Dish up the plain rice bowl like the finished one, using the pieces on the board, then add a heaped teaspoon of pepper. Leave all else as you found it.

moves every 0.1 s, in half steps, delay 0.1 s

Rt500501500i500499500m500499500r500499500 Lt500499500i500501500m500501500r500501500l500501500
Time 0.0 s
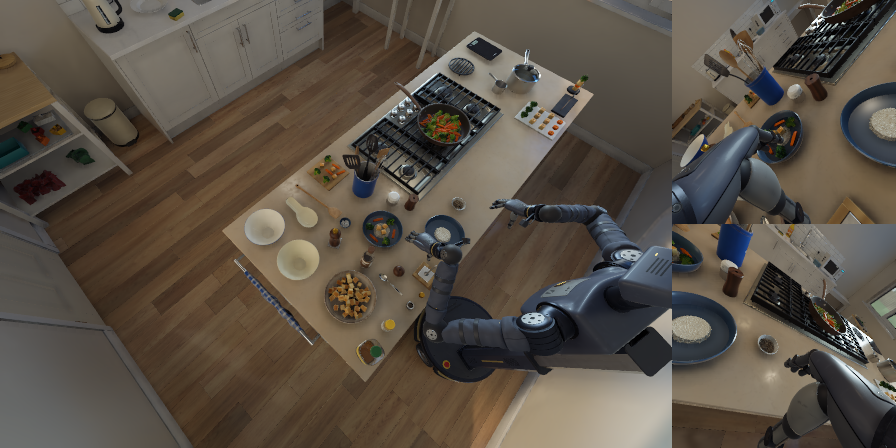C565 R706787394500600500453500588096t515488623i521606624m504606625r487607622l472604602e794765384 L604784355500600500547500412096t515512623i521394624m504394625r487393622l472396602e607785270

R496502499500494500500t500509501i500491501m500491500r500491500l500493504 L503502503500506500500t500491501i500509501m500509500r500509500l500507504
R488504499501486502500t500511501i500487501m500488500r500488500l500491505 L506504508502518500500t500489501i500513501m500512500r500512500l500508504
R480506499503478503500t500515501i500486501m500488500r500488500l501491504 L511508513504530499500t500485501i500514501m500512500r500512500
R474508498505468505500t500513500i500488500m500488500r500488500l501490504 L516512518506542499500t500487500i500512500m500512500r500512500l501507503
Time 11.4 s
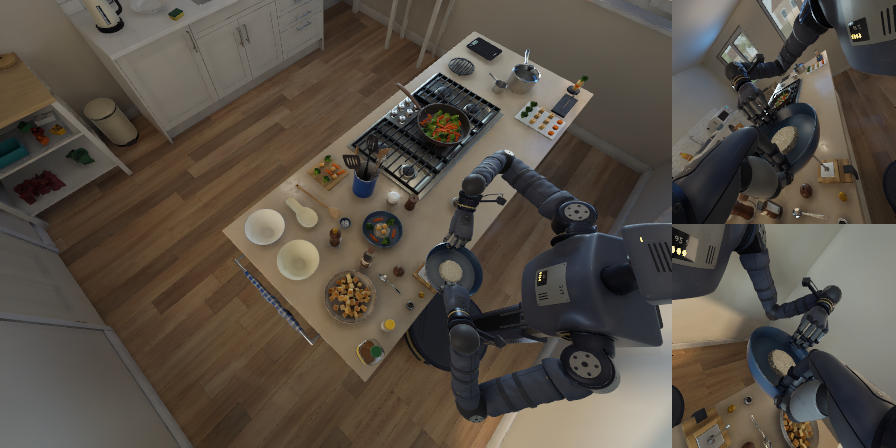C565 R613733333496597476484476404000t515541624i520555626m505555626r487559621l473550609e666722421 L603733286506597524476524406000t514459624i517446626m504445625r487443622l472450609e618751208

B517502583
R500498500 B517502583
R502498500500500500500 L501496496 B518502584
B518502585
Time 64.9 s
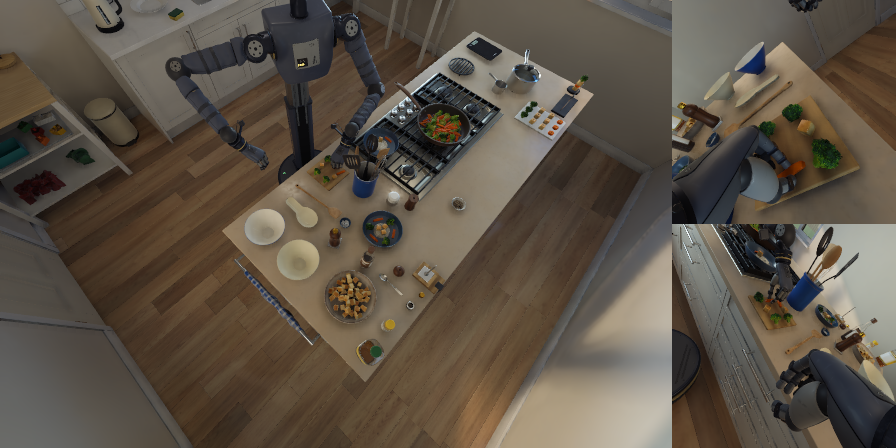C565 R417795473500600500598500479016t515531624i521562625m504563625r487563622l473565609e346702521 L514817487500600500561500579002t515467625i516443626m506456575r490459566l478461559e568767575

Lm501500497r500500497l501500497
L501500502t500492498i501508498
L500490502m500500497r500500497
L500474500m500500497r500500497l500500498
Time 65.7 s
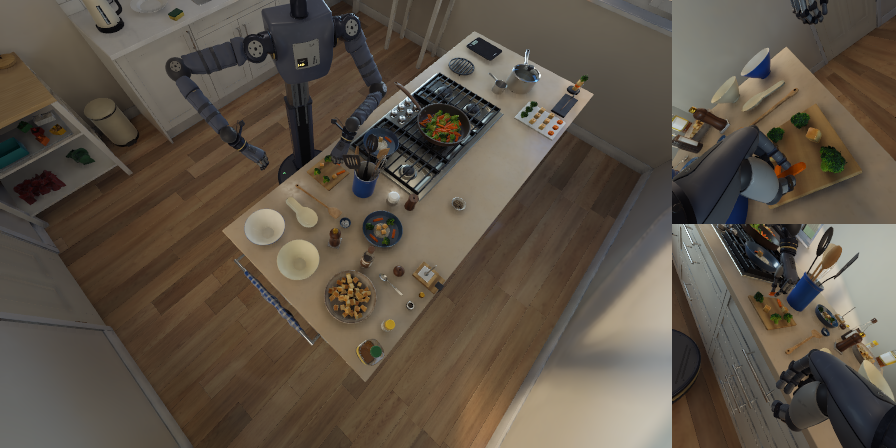C565 R417795473500600500598500479016t515531624i521562625m504563625r487563622l473565609e346702521 L516805488500600500559500581002t515467624i516444626m507456568r490459561l479460555e571764574

L579448521500472500500
L604460528500464500500
L616470531500460500500
L618474530500460500500
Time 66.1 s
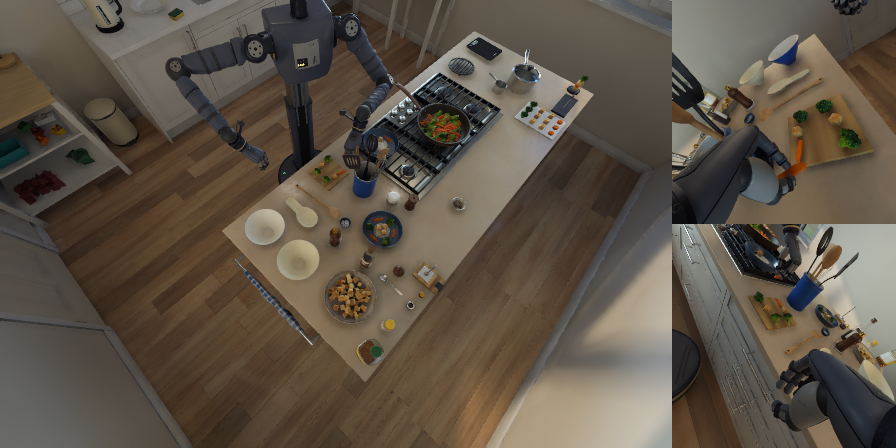C565 R417795473500600500598500479016t515531624i521562625m504563625r487563622l473565609e346702521 L540794494500600500533500594002t515467624i516444626m506456567r490459559l479460553e581759586

L618484530500460500500
L618494530500460500500
L616502529502460500500
L611508528502462500500
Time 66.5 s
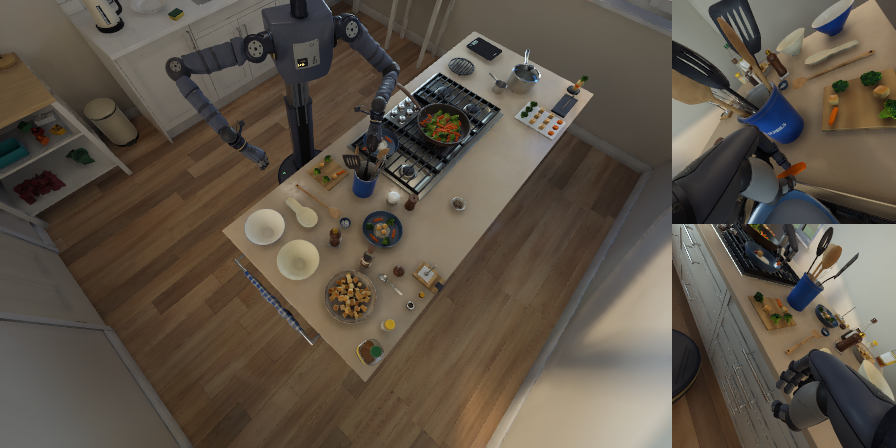C565 R417795473500600500598500479016t515531624i521562625m504563625r487563622l473565609e346702521 L563793500500600500507500600002t515467624i516444626m506456567r490459559l479460553e589752600

L593512524500466498500
L572514519500472498500e512482529
L543520510500484498500
L518526504t502493499i501506498
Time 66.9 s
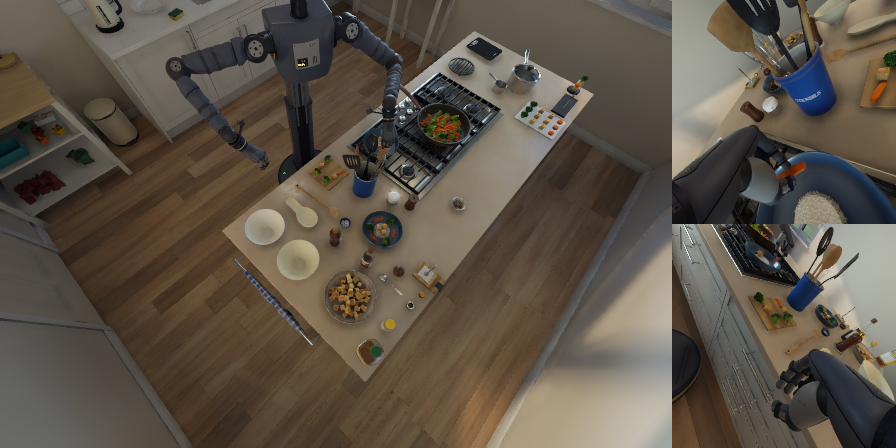C565 R417795473500600500598500479016t515531624i521562625m504563625r487563622l473565609e346702521 L579796504500600500486500599002t515467624i516444626m506456566r490459559l479460553e591749607

L506518501500500500500
L502506500
hold
hold
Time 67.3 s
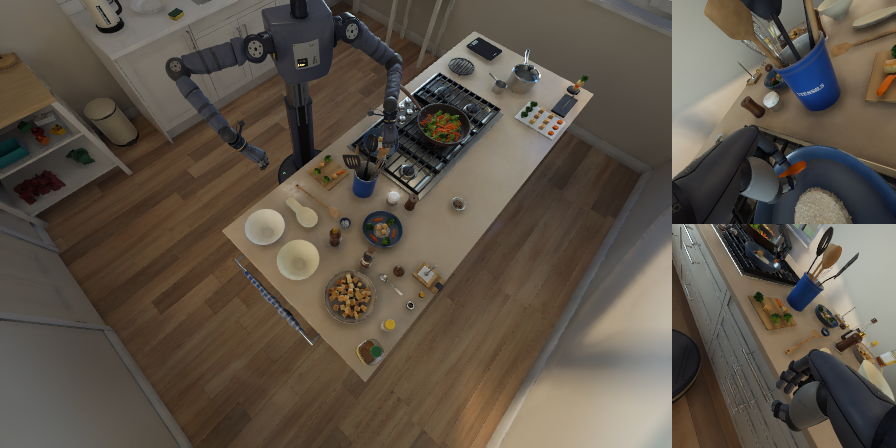C565 R417795473500600500598500479016t515531624i521562625m504563625r487563622l473565609e346702521 L580799504500600500486500599002t516467625i516444626m506456567r490459559l479460553e591749607

L498518501
L498534501
L498538500
L500530500
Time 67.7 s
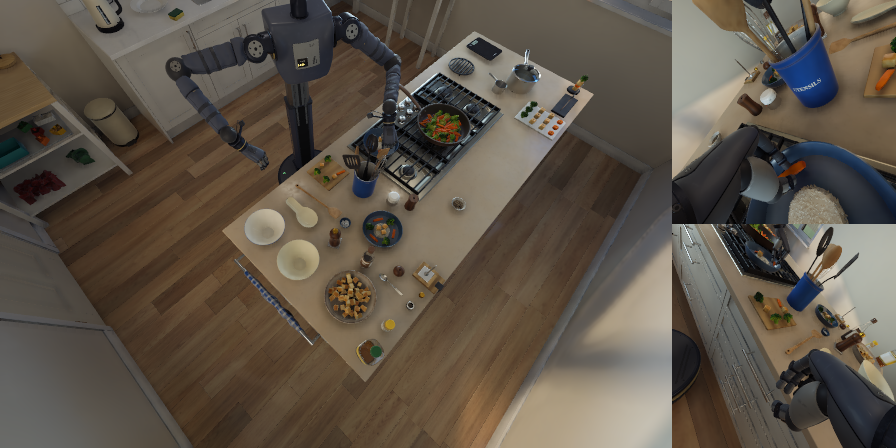C565 R417795473500600500598500479016t515531624i521562625m504563625r487563622l473565609e346702521 L579804504500600500486500599002t516467625i516444626m506456566r490459559l479460553e589751607

L500522500
L500514500
hold
hold
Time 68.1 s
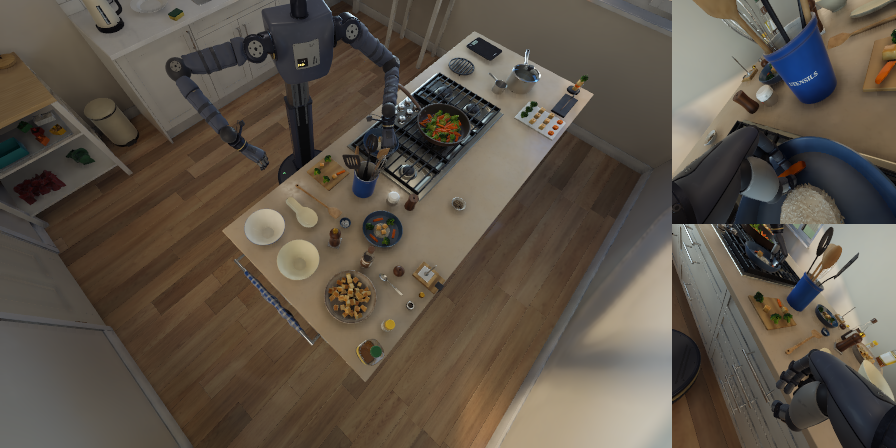C565 R417795473500600500598500479016t515531624i521562625m504563625r487563622l473565609e346702521 L579808504500600500486500599002t516467625i516444626m506456566r490459559l479460553e588752607

hold
L500498500t500496499i500503499
L500492500t501500500i500501500
L500478500t500502500i500499500
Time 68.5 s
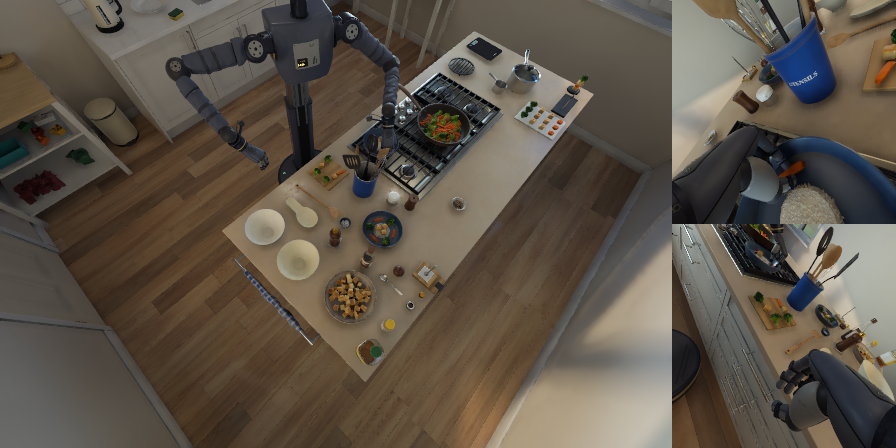C565 R417795473500600500598500479016t515531624i521562625m504563625r487563622l473565609e346702521 L579807504500600500486500599002t516467625i516443626m506456566r490459559l479460553e589752607

L500460500t500503500i500497500
L500442500t500504500i500496500
L496432501500498500500i499496500
L472440498501496496500t499500500i499496500m500501503r500500502l500500502
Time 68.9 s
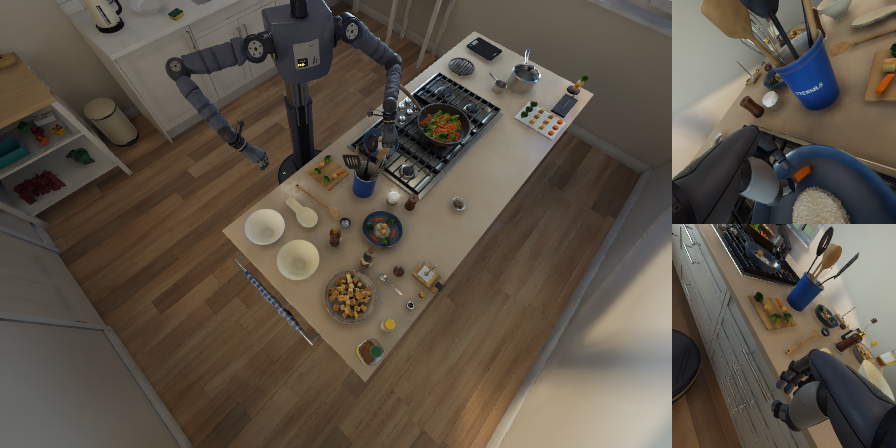C565 R417795473500600500598500479016t515531624i521562625m504563625r487563622l473565609e346702521 L579796504500600500486500599008t516471625i516440626m506456566r490459559l479460553e591748607

L442458495501492494500t499498499m500502504
L409482493504488493500i500499499m500502504
L385500490505484489500m500501503r500500502l500500502
L378512478503482486500t500499500m500500502
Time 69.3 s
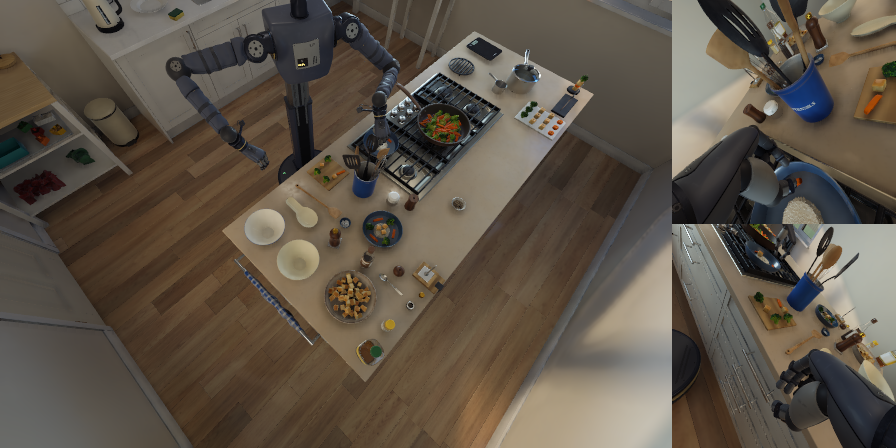C565 R417795473500600500598500479016t515531624i521562625m504563625r487563622l473565609e346702521 L561791503506600502477499597006t515469624i515438625m507458571r490459562l478460556e585757598

L381518466503480486500m500499502r500500502
L390526452503480488500r500500502l500500502
L400530438505482489500m500499502
L410534428505484489500r499500502e407520398
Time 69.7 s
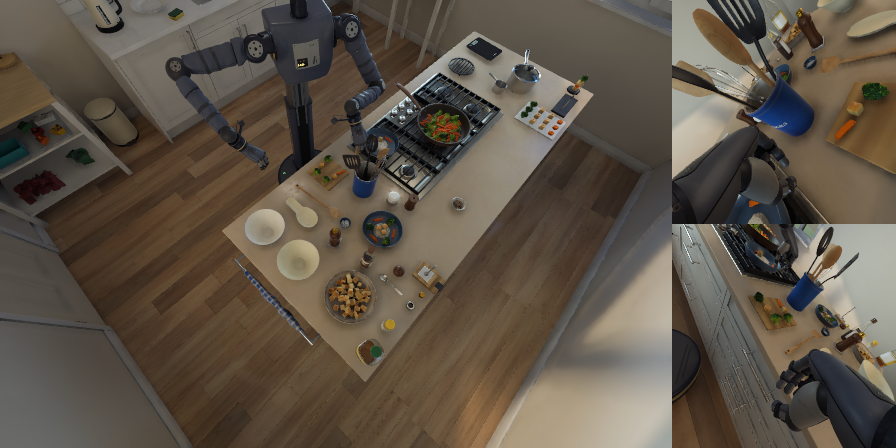C565 R417795473500600500598500479016t515531624i521562625m504563625r487563622l473565609e346702521 L537796493515599506463499593006t515468624i515438625m507457573r490459564l478460558e564770578

L421536424505484489500e413506406
L435534434504486491500r500501501l501501501
L448530449502490492500r500501501
L468528470
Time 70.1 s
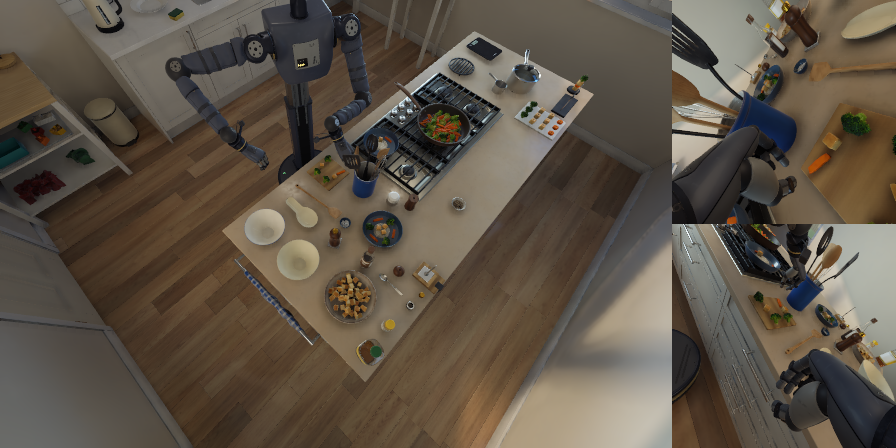C565 R417795473500600500598500479016t515531624i521562625m504563625r487563622l473565609e346702521 L521804477522597512453500588006t515468624i515438625m507457574r490460566l479461559e547771560

L487528487500498500500
L499520498
hold
hold
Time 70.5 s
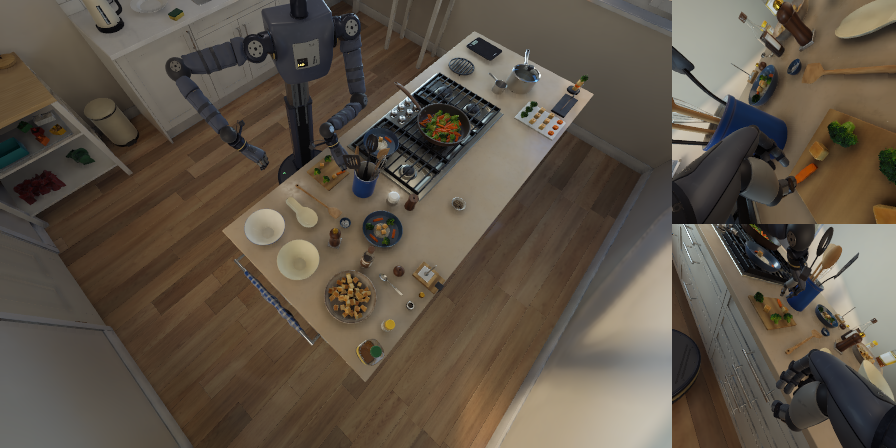C565 R417795473500600500598500479016t515531624i521562625m504563625r487563622l473565609e346702521 L521807477521597512453500588006t515468624i515438625m507457574r490460566l479461559e544771559

hold
L502516500498504500500t500503500i500497500
L504532501498506500500
L503538503500504500500
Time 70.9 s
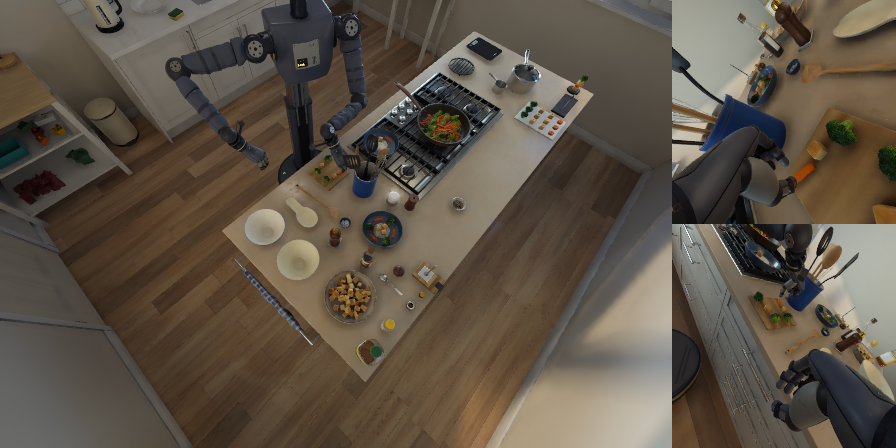C565 R417795473500600500598500479016t515531624i521562625m504563625r487563622l473565609e346702521 L521811477522597511455500589009t515470624i515436625m507457574r490460566l479461559e545771561

L501534502
L500526500
L500516500
L500508500
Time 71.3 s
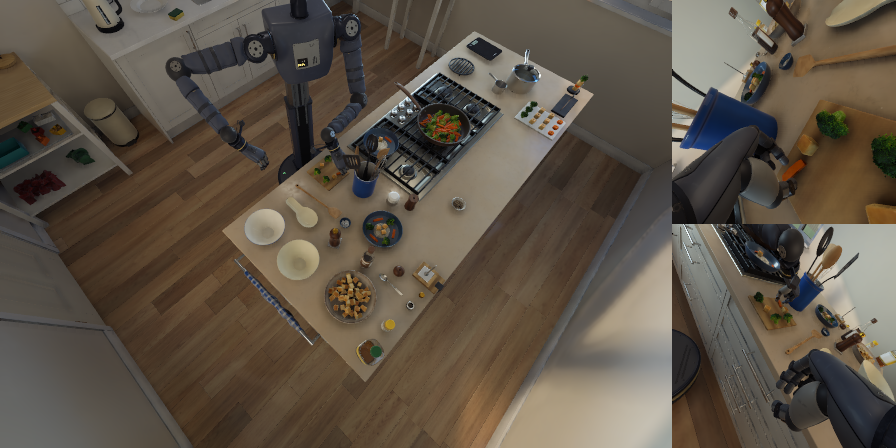C565 R417795473500600500598500479016t515531624i521562625m504563625r487563622l473565609e346702521 L521817477522597511455500589010t515471624i515435625m507457574r490460566l479461559e544772562

hold
hold
Lt500495500i500503500
Li500504500
Lt500495500i500504500
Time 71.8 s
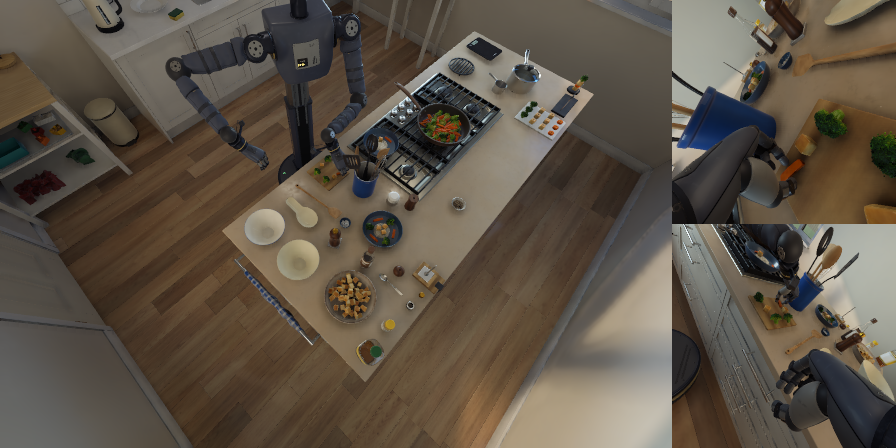C565 R417795473500600500598500479016t515531624i521562625m504563625r487563622l473565609e346702521 L521817477522597511455500589006t515468624i516437625m507457574r490460566l479461559e544772562

Lt500495500i500504500
Lt500496500i500504500
Lt500495500i500505500
Lt500498499i500502499
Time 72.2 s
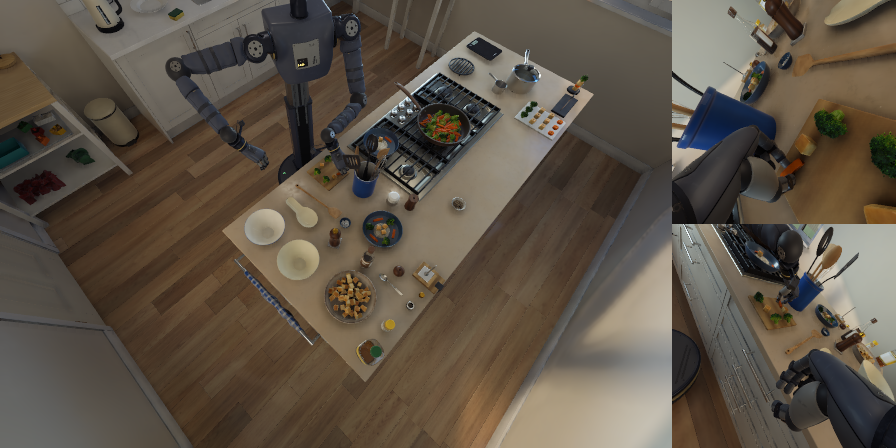C565 R417795473500600500598500479016t515531624i521562625m504563625r487563622l473565609e346702521 L521817477522597511455500589001t515465625i516441626m507457574r490460566l479461559e544772562

Lt501494498i501505498m500500498r500500498l500500498
L500500500i501505498m500500497r500500497
L500488500t501493498i501506498m500500497l501500497
L500474500m500500497r500500497
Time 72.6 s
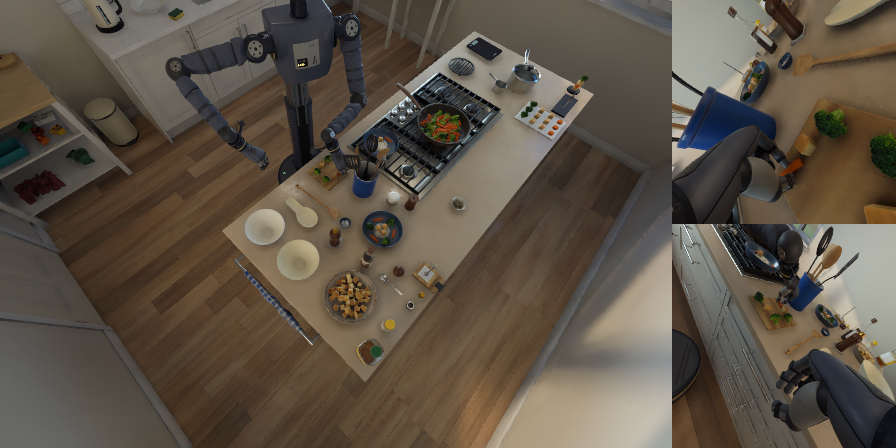C565 R417795473500600500598500479016t515531624i521562625m504563625r487563622l473565609e346702521 L521815477522597511455500589000t515464624i516441625m507456571r490460563l479461557e544772562

L500458500m500500497r500500497l501499498e512492491
L503444503m500500497l500499498
L515436516500494500500
L531438534500486500500m500500497r500499498l500499498
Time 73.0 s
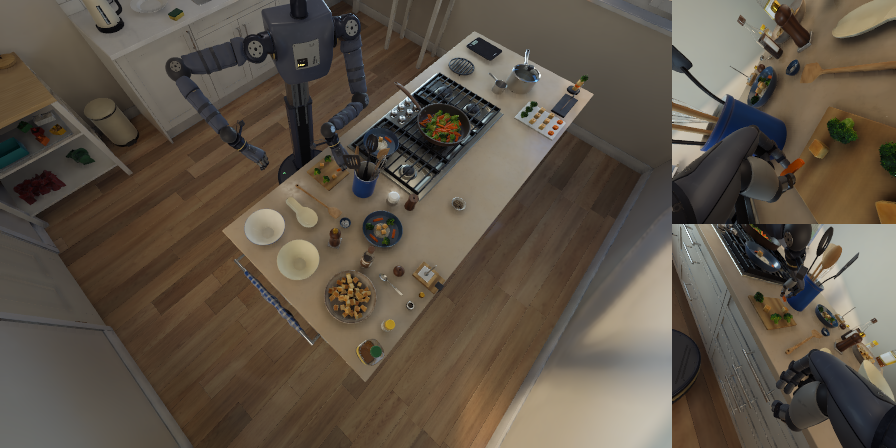C565 R417795473500600500598500479016t515531624i521562625m504563625r487563622l473565609e346702521 L522805478522597511454500589000t515464624i516441625m507456568r490460561l479460555e547771561

L552448557500474500500
L568460577500466500500
L577470586502462500500e540508550
L580476588502462500500
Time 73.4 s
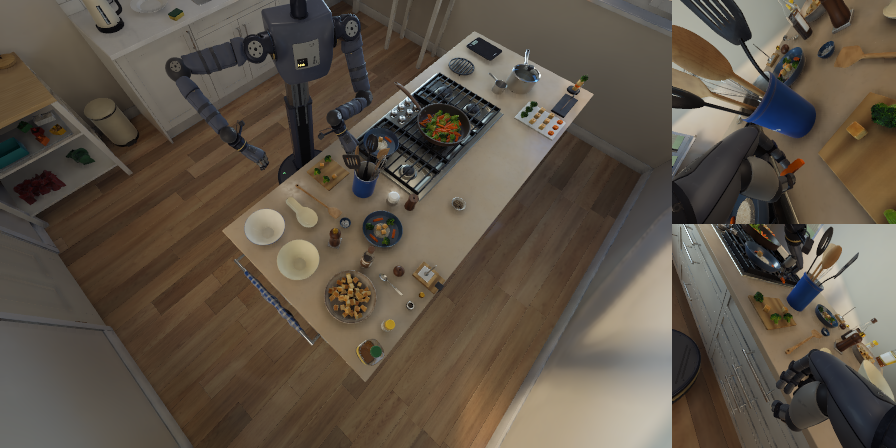C565 R417795473500600500598500479016t515531624i521562625m504563625r487563622l473565609e346703521 L536795494518597515435500576000t515464624i516441625m507456566r490459559l479459553e554772569

L579484586500462498500e502522570
L579492586500462498500e453540588
L576504588502462500500e443538587
L573512585502462499500e462524575
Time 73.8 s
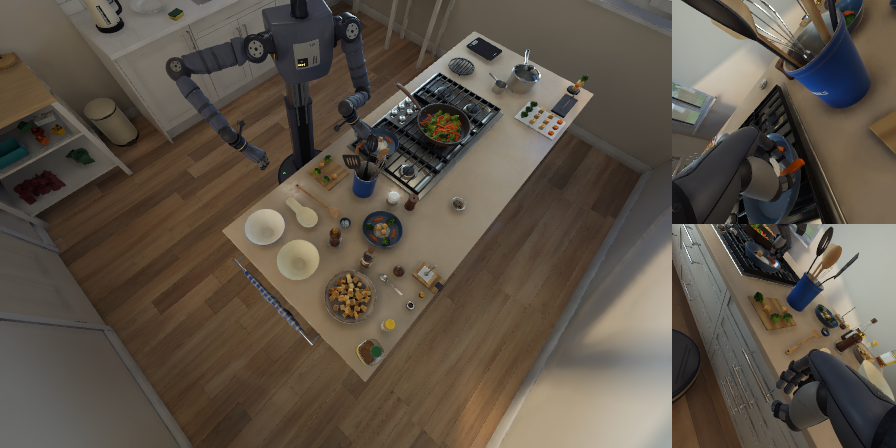C565 R417795473500600500598500479016t515531624i521562625m504563625r487563622l473565609e346702521 L554793515512597520414500551000t515464624i516441625m507456566r490459559l479459553e549779587

L562514570502468499500e479512557
L547514552502476499500e478510542
L530522530500486498500e470510530
L513528513e476506523
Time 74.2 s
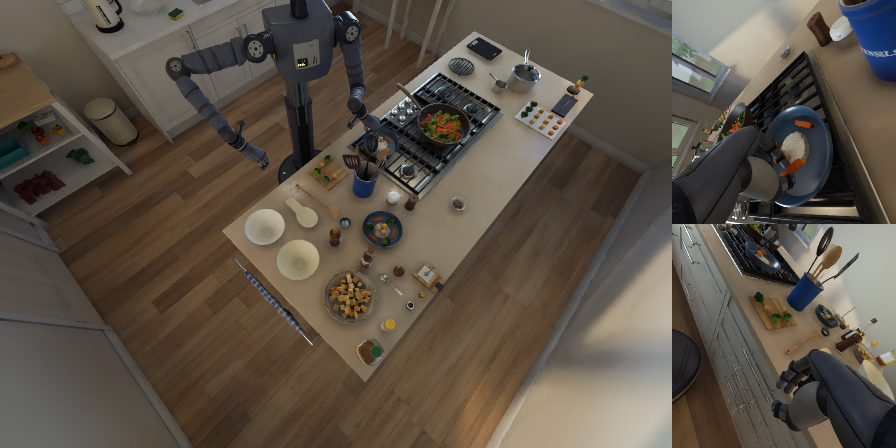C565 R417795473500600500598500479016t515531624i521562625m504563625r487563622l473565609e346703521 L563796524509597522408500538000t515464624i516441625m507456566r490459559l479459553e543781597

L503518505
hold
hold
hold
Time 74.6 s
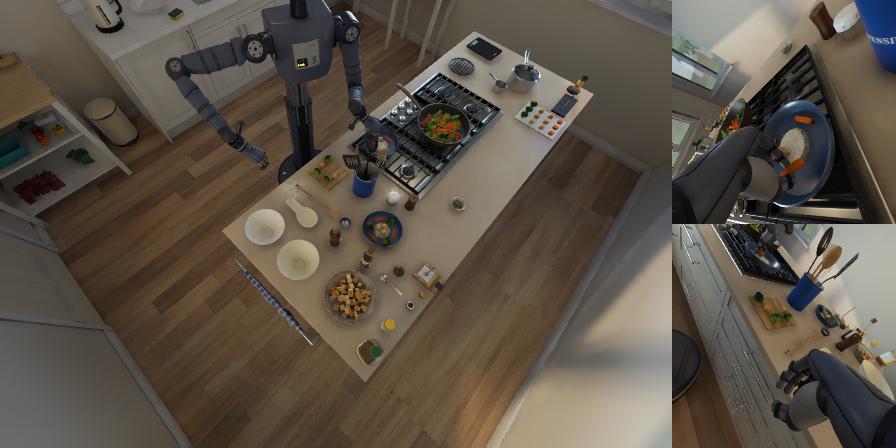C565 R417795473500600500598500479016t515531624i521562625m504563625r487563622l473565609e346702521 L563799525509597522408500538000t515464624i516441625m507456566r490459559l479459553e542781599

L500518500502498500500
L500534500
L500538500
L500532500
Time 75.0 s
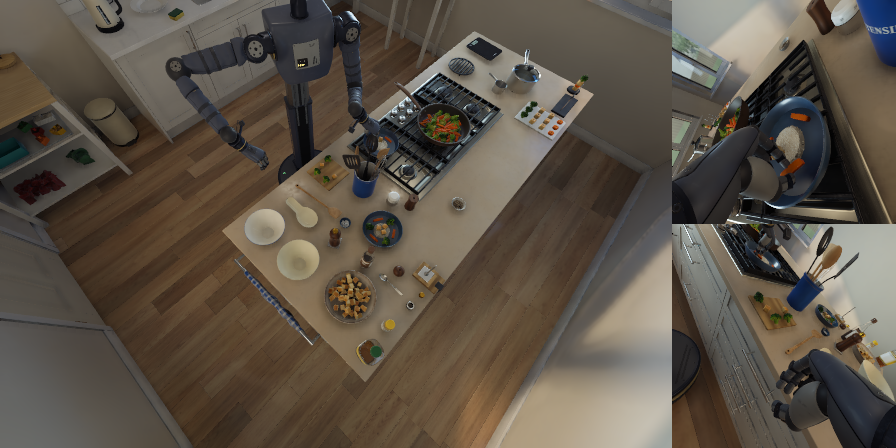C565 R417795473500600500598500479016t515531624i521562625m504563625r487563622l473565609e346702521 L563804525509597523407500537000t515464624i516441625m507456566r490459559l479459553e541782600

L500522500
L500512500
L500506500
hold
